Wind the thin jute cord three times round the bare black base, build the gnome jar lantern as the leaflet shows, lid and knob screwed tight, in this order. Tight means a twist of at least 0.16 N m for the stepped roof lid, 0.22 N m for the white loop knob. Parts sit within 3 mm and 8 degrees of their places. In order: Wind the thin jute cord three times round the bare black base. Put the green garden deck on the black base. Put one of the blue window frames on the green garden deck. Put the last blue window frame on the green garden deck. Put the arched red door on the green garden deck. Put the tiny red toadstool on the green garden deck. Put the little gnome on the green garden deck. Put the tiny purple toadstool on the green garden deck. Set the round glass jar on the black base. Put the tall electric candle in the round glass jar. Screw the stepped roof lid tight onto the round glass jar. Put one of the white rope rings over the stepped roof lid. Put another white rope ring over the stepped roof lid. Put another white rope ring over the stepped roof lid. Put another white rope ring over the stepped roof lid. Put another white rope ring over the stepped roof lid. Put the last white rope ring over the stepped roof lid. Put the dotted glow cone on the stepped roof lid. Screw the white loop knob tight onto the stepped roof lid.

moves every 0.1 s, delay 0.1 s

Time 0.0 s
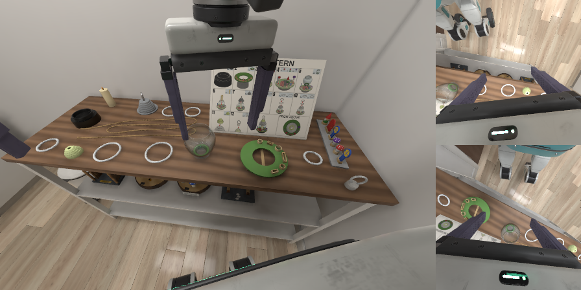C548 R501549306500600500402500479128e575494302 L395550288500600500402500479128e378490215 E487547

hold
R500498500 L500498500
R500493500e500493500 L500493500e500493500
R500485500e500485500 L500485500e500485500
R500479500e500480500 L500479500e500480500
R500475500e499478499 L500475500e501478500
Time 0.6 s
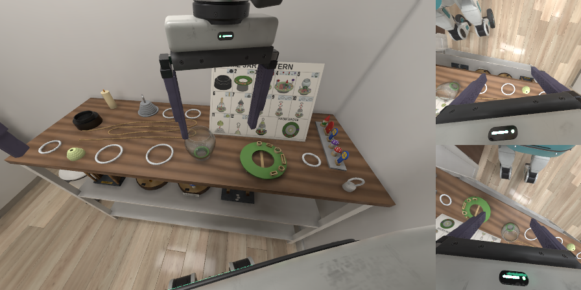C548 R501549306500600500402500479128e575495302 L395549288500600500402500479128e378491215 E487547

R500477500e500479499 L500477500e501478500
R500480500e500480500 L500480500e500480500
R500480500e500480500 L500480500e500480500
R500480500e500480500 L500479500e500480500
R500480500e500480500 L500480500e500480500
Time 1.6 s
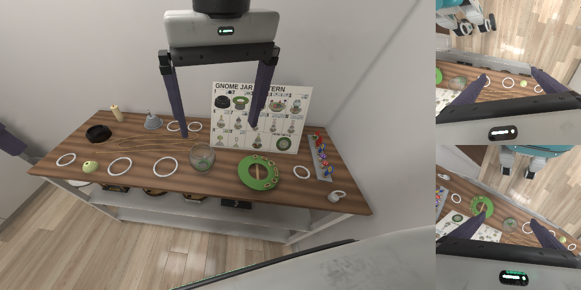C548 R501548306500600500402500479128e575494302 L395548288500600500402500479128e379490215 E487547

R500493500e501489501 L500493500e499489500
hold
hold
hold
hold
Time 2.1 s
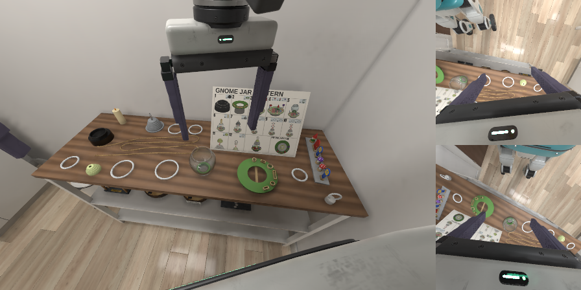C548 R501550306500600500402500479128e575494302 L395550288500600500402500479128e378490215 E487547

hold
Re500492495
Re501481487
Re501475482
Re499475480
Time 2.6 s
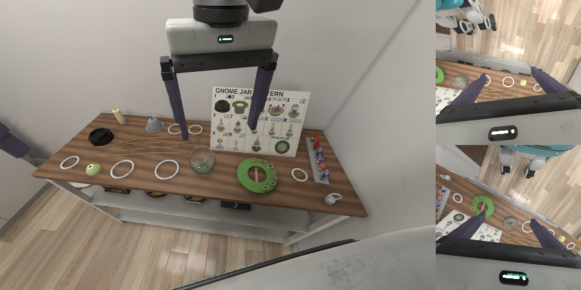C548 R501550306500600500402500479128e575490299 L395550288500600500402500479128e378490215 E487547

Re498475478
Re496476478
Re495478478
Re495485484
hold
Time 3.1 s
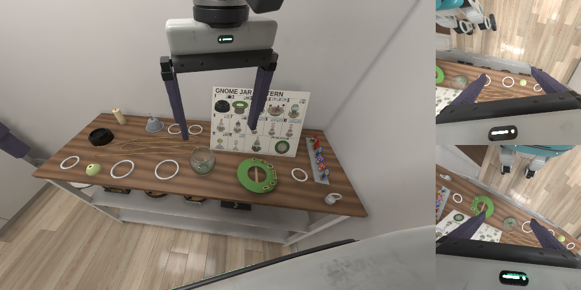C548 R501550306500600500402500479128e574477288 L395550288500600500402500479128e378490216 E487547

hold
L500500500
B500500498
B500500494
B499500488
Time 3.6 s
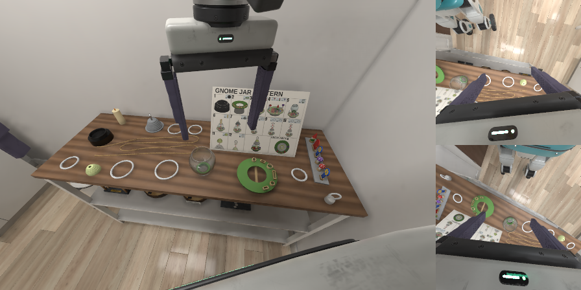C548 R501549306500600500402500479128e573476286 L395550288500600500402500479128e378490215 E487547

B498500483
B498500478
B498500473
L500500501 B498500468
L501500501 B497500463
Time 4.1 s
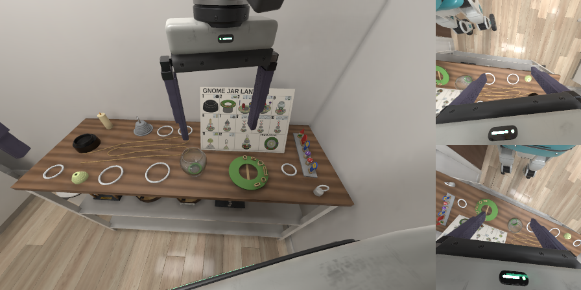C548 R501549306500600500402500479128e572476287 L395550288500600500402500479128e378490214 E487547

B497500458
B497500453
R501500500 B496500449
L500500501 B496500445
B496501441
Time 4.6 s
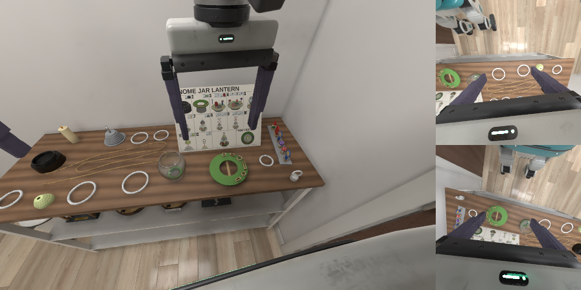C548 R501550306500600500402500479128e572476288 L395550289500600500402500479128e378490213 E487547

B495501438
B495500434
B495500431
B495500428
B494500425
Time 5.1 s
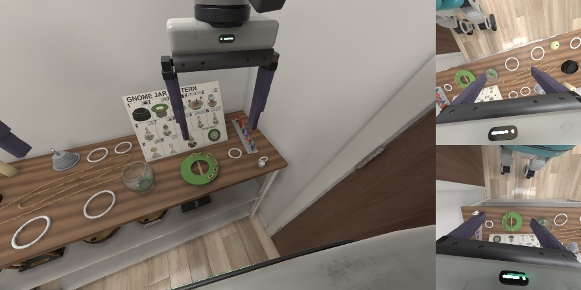C548 R501550306500600500402500479128e571476288 L395550289500600500402500479128e378490213 E487547

L500500500 B494501422
B494501420
B494500419
B494500418
B494501416
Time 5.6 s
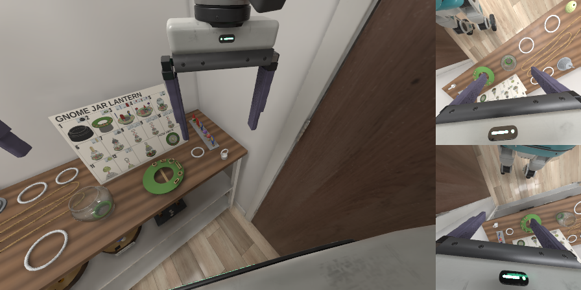C548 R501550306500600500402500479128e571476289 L395550289500600500402500479128e378490212 E487547

B494501415
B493500414
B493500414
B494501415
B494501415
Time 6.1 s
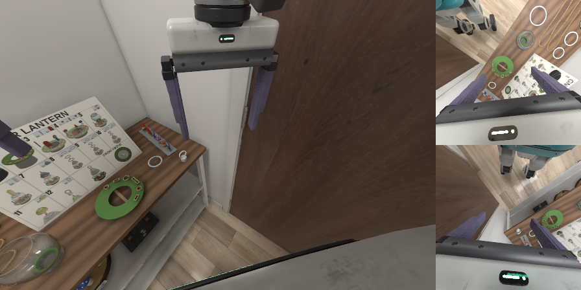C548 R501550306500600500402500479128e571476289 L395550289500600500402500479128e378490212 E487547

B494500416
B494500417
B494500418
B494501420
B494501422
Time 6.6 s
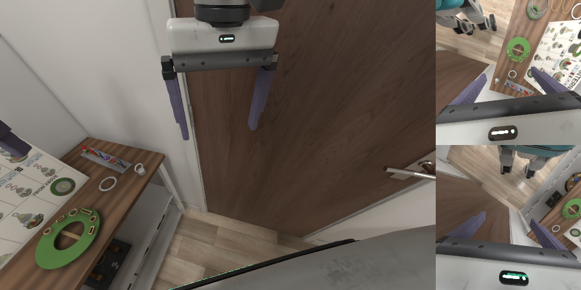C548 R501550306500600500402500479128e571476289 L395550289500600500402500479128e378490212 E487547

B494500425
B494500427
B495500430
B495501433
B496501437
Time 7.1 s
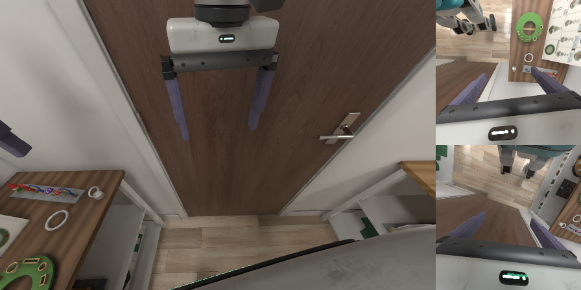C548 R501549306500600500402500479128e571476288 L395550289500600500402500479128e378490213 E487547

B496500441
B496500445
B496500448
B496500452
L499500499 B497500457
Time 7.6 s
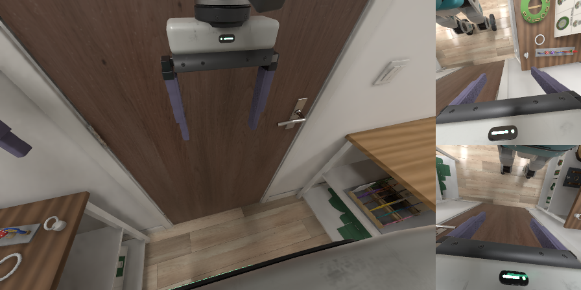C548 R501549306500600500402500479128e572476288 L395550289500600500402500479128e378490214 E487547

B497500463
B498500467
B498500472
R499500500 B498500477
B498500482
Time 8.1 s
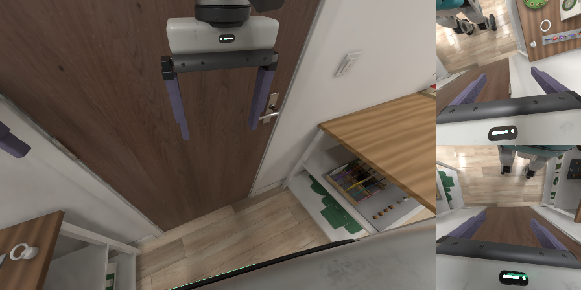C548 R501550306500600500402500479128e573476287 L395550289500600500402500479128e378490215 E487547

L499500499 B499500487
B500500493
hold
hold
hold
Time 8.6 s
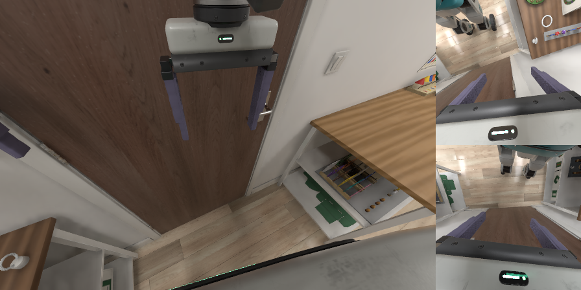C548 R501550306500600500402500479128e573476286 L395550288500600500402500479128e378490215 E487547

hold
hold
E504499
E522494
E552485
E587475
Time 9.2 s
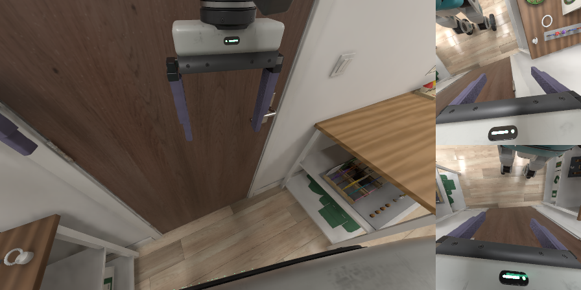C547 R504550306500600500401500484128e576476282 L397550293500600500401500483128e378490221 E490547

E615466
E631462
E631462
E616466
E588474
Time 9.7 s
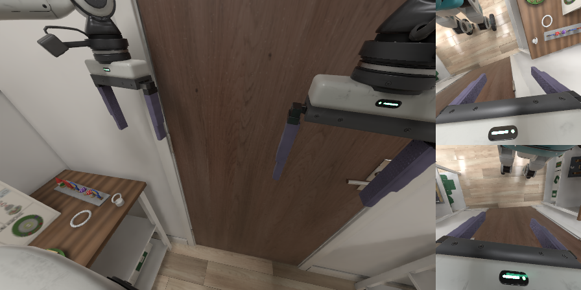C536 R548554286500600500411500545128e592480225 L454554339500600500410500545128e396494292 E526536

E552484
hold
hold
hold
hold
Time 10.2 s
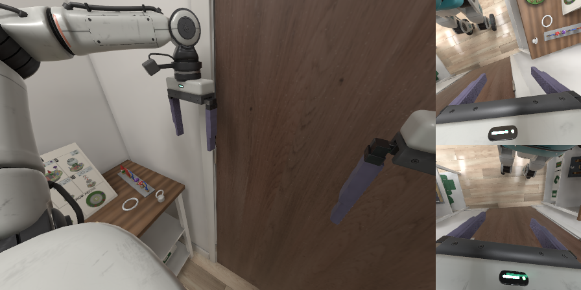C532 R561555272500600500424500565128e589482202 L482556346500600500424500565128e414496315 E540532

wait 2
B499500500
B492500500
B479500500
B465500500
B454500500
B445500500
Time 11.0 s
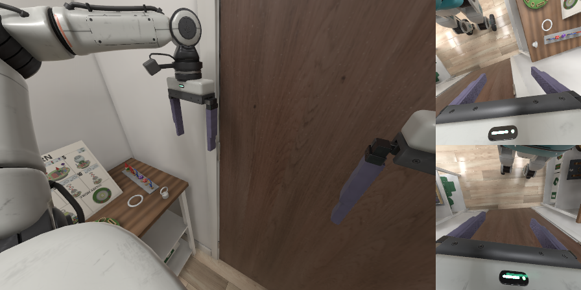C532 R561555272500600500424500565128e588481202 L482556346500600500424500565128e414496314 E540532

B440500500
B440500500
B442500500
B447500500
B456500500
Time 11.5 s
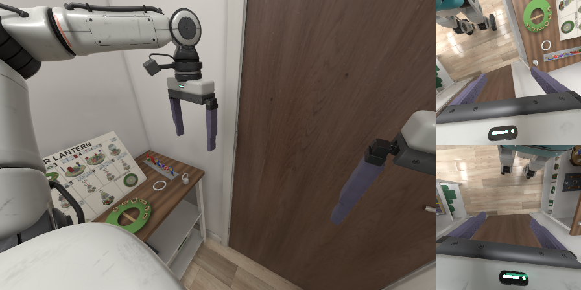C532 R561555272500600500424500565128e589482203 L483556346500600500424500565128e415496315 E540532

B468500500
B481500499
B493500500
B496500501
B492500502
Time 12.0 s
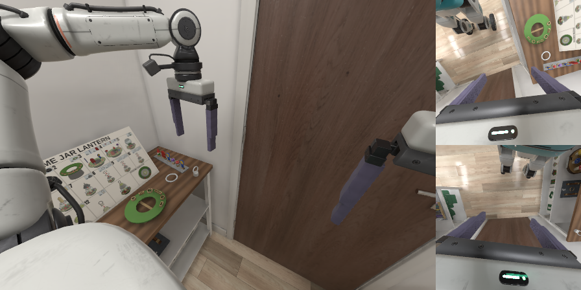C532 R561555272500600500424500565128e589482203 L483556346500600500424500565128e415496315 E540532

B484500502
B477500503
B471500505
B466500506
B461500506
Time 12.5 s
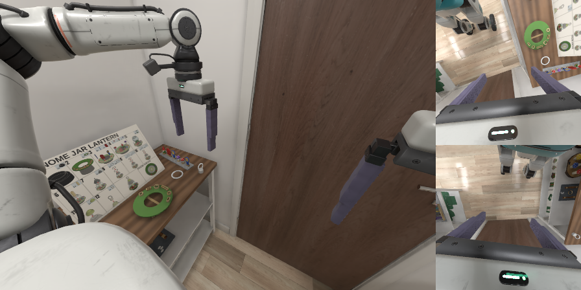C532 R561555272500600500424500565128e589482202 L482556346500600500424500565128e414496315 E540532

B456500507
B451499508
B447499509
B443500509
B439500510
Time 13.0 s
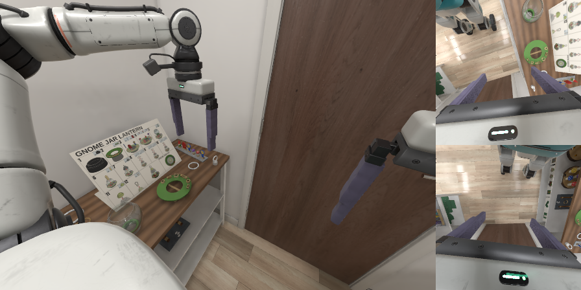C532 R561555272500600500424500565128e589482202 L482556346500600500424500565128e414496315 E540532

B436499511
B434499511
B432499511
B430499511
B428499512
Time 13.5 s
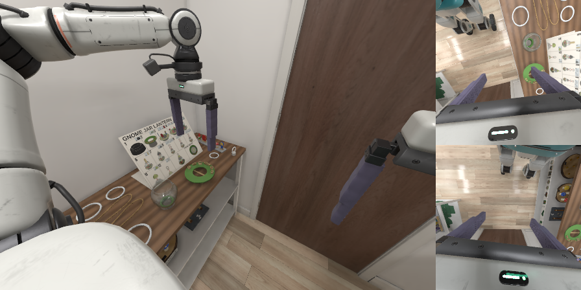C532 R561555272500600500424500565128e589482202 L482556346500600500424500565128e414496315 E540532

B427500512
B427500512
B428499512
B428499512
B430499512
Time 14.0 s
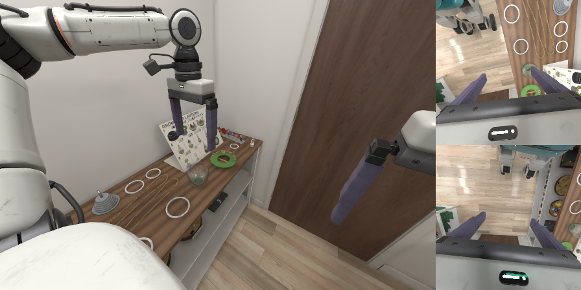C532 R561555272500600500424500565128e589482202 L483556346500600500424500565128e415496315 E540532

B432499511
B434499511
B436500510
B440500510
B444499509
